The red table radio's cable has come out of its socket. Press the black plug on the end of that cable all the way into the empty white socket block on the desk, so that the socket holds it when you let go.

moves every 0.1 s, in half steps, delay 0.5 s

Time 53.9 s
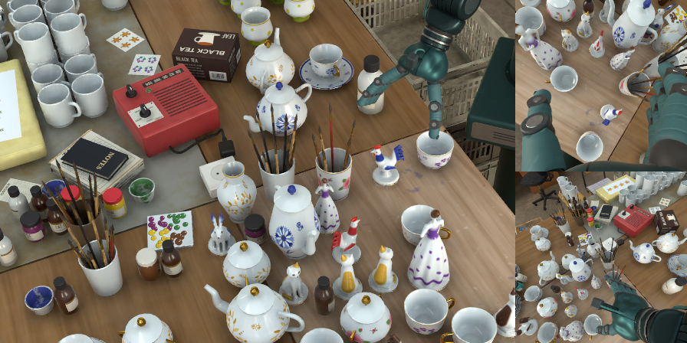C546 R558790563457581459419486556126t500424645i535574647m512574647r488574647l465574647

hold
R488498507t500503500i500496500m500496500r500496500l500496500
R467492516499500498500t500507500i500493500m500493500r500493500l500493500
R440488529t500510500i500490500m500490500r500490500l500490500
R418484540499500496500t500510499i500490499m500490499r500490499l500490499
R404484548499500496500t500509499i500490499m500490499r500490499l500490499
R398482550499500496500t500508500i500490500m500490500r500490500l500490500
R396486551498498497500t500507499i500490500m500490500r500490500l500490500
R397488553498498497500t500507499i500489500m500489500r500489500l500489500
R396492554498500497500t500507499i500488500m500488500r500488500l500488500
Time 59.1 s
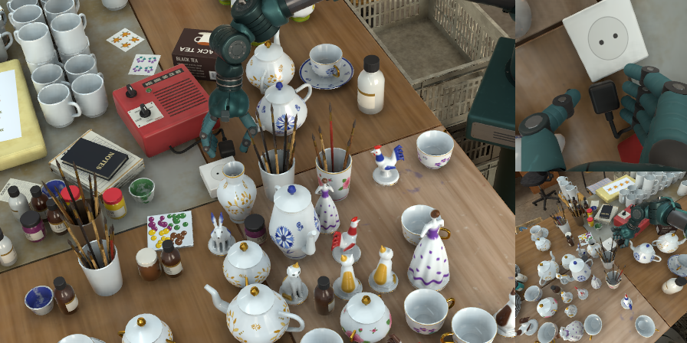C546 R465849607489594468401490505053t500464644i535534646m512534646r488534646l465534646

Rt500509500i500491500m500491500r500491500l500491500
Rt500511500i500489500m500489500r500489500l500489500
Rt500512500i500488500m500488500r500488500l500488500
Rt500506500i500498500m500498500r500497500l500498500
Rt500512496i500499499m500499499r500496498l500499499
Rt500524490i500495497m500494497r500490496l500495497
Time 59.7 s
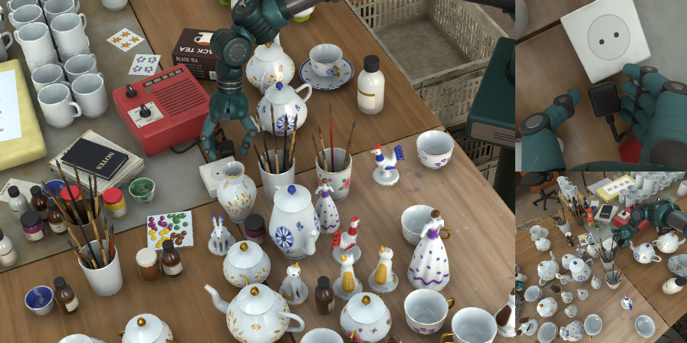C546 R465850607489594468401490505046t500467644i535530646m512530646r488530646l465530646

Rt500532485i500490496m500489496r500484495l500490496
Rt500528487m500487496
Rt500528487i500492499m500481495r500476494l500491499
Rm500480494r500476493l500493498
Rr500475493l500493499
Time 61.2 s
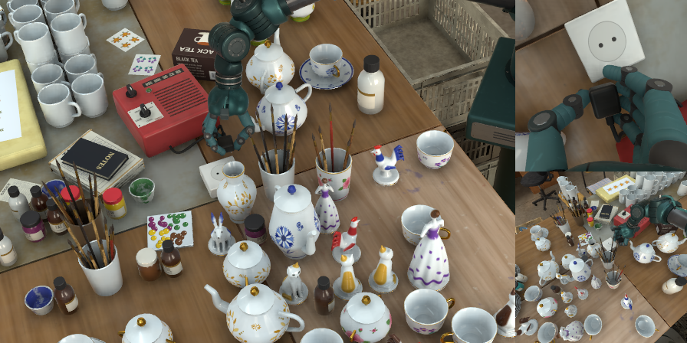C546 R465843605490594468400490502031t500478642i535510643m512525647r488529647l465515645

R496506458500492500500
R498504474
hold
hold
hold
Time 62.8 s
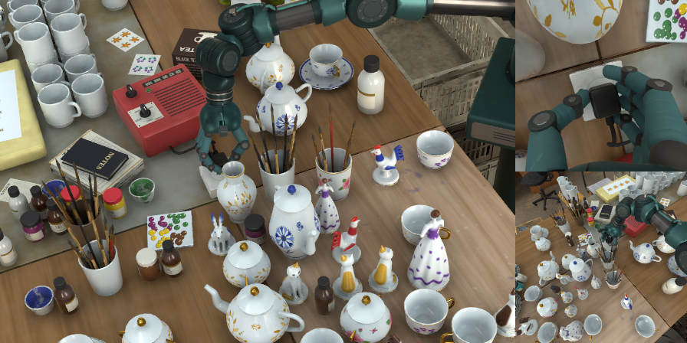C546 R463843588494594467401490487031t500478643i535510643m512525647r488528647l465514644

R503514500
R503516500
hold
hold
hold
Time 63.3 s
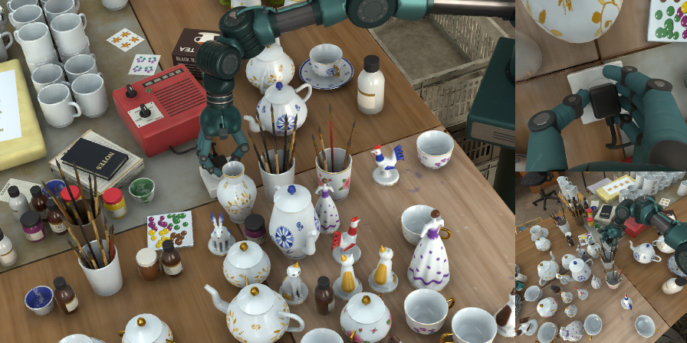C546 R463844588494594467401489487031t500478643i535510643m512525647r488528647l465514644

R500500500500500500500
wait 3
Rt500522492m500483495r500480495l500496499
R500502500t500509498m500493499r500492499l500499500
R501506502t500499500m500501500r500500501l500501500
Ri500501500r500501500
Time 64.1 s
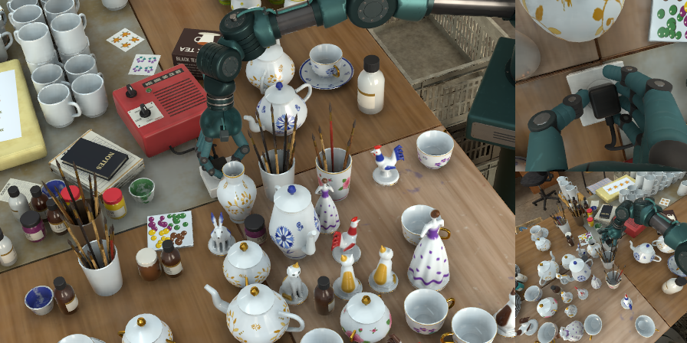C546 R463845588494594467402489487031t500478643i535510643m512525647r488528647l465514644

R503506500502502499500i500502500
Rt500500499m500501500r500501499l500501500
Rt500498499i500503500m500502499r500502499l500503500
Rt500492500i500510501m500506499r500505499l500510501
Rt500489501i500516503m500507500r500506500l500517502
Rt500492501i500516503m500504500r500504500l500520503
Rt500495501i500511502m500501500r500501500l500518503
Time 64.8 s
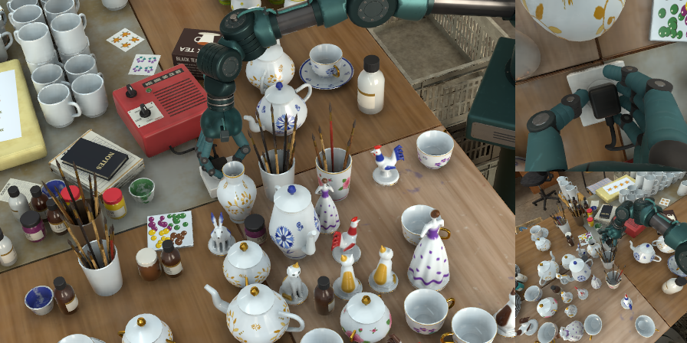C546 R463846588494594467401489487035t500476643i535511643m512527647r488531647l465516644

Rt500498501i500506501m500499500r500498500l500514502
Rr500497500l500510502
R499502498i500502500r500496500
R499500498l500503501
R500500500i500501500l500501501
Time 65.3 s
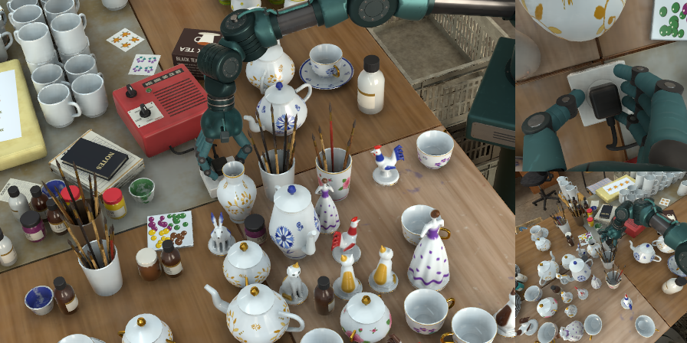C546 R463846588494594468401489487049t500468643i535527646m512533646r488536647l465530645

R500498500l500499501
Rl500497500
R500496500l500495500
R500484500l500494499
R497468500l500495499
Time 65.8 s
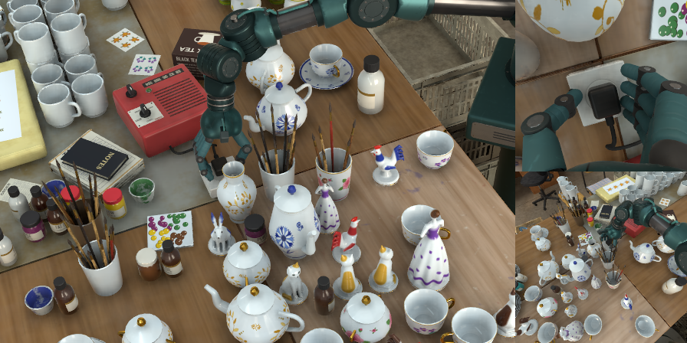C546 R463846588494594468401489487048t500466644i535531646m512532646r488533647l465539647

R490454500500502507500l500496499
R481446501501504514500
R472458503501506519500l500499500
R462484506500506517500
R464500502501506514500
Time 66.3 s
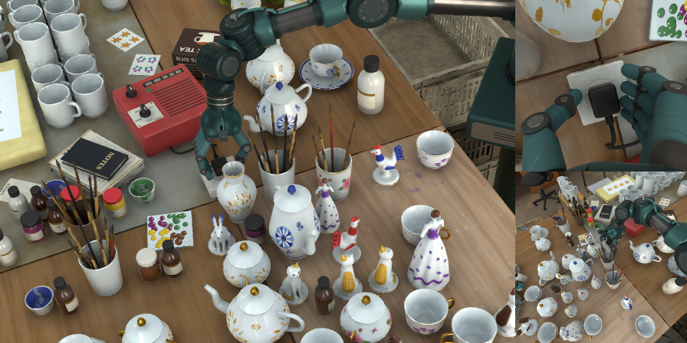C546 R463844588494594467401489487048t500466644i535531646m512532646r488532647l465534647

R474504502500504510500
R486502501500502507500
R494502502
hold
hold
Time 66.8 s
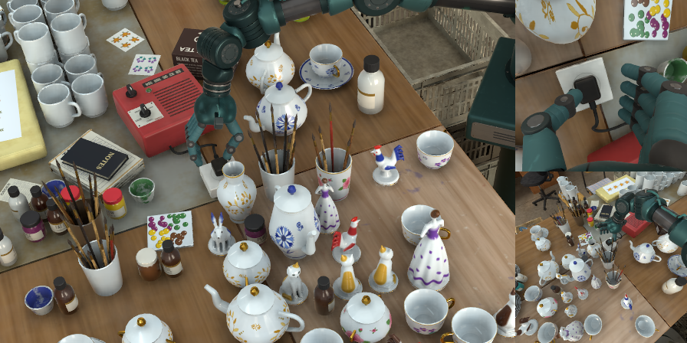C546 R456835589482593468403478491048t500466644i535531646m512532646r488532647l465532646

hold
R500502500
R500508500
R500514500
R500516500
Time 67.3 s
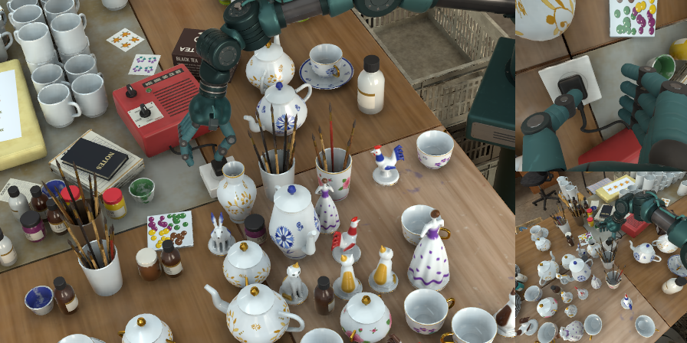C546 R453836589477592469404474492048t500466644i535531646m512532646r488532647l465532646

R500514500
R500518500
R500522500
R499526498t500497501
R497530500
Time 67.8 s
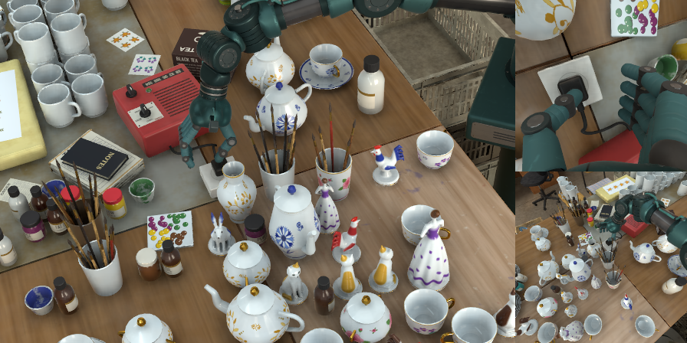C546 R453837589477592469404474492047t500467644i535531646m512532646r488532647l465532646

R497534500t500495502
R497540500t500494502
R497544500
R496546498t500493503
Rt500492503
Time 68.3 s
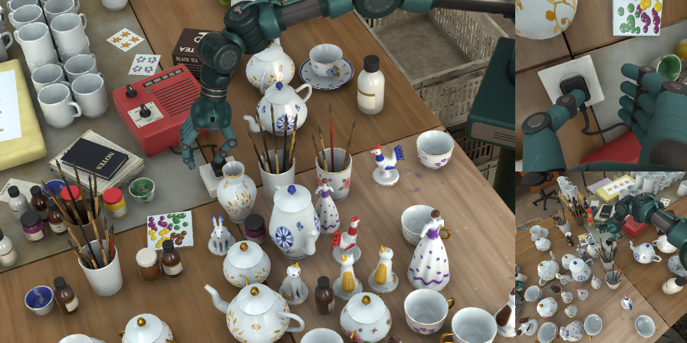C546 R454838589478592469404475492044t500469643i535531646m512532646r488532647l465532646

Rt500491504
hold
Rt500490504
R496534498t500488504i500502500m500501500r500501500l500501500
R497512500t500483503i500505500m500505500r500504500l500505500
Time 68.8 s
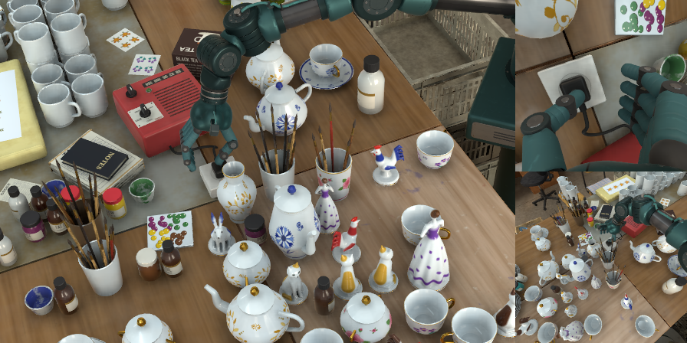C546 R454840589479593469403475492044t500470642i535531646m512532646r488532647l465532646

R497480500499500506500t500477503i500509500m500508500r500508500l500508500
R502448499501504512500t500472501i500510500m500510500r500510500l500510500
R507420500504506522500t500480499
R514414502505508526500t500497498
R516424505506510525500t500506499
R515442504505508521500t500508499
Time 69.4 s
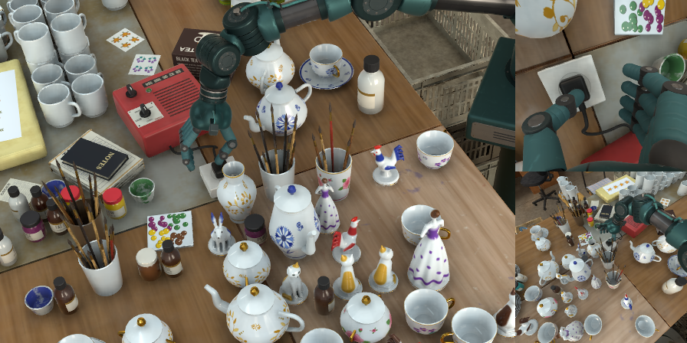C546 R454839589479593469403475492055t500463645i535535646m512536646r488535647l465535646

R512460503505506516500
R508478504
hold
hold
hold
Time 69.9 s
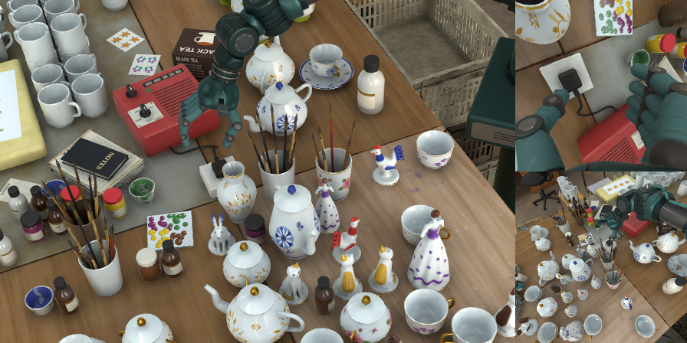C546 R456821590460588474409458497073t500451645i535542646m512542646r488543647l465542646

Rt500501500
hold
hold
hold
hold
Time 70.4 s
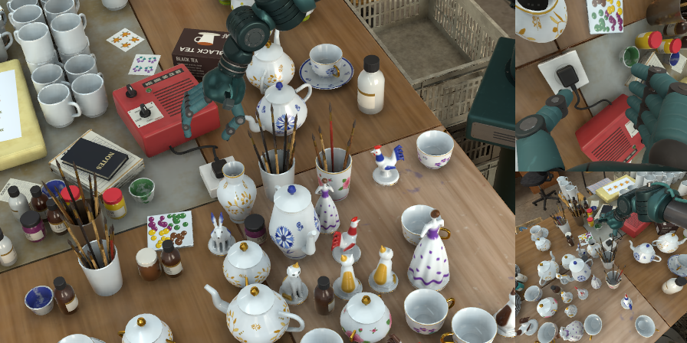C546 R457818590456587476411455498071t500454644i535542646m512543646r488543647l465542646

hold
hold
hold
hold
hold
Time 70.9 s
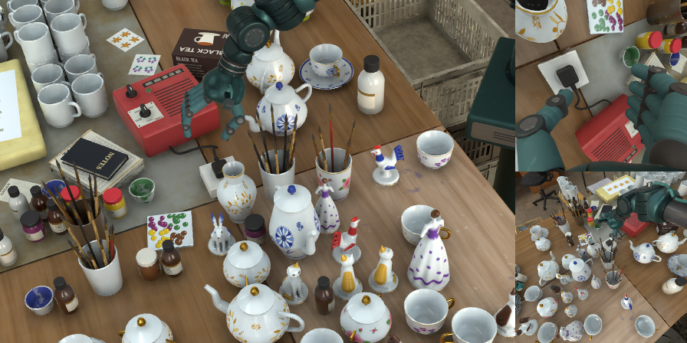C546 R457818590457587476411455498070t500454644i535542646m512543646r488543647l465542646

done
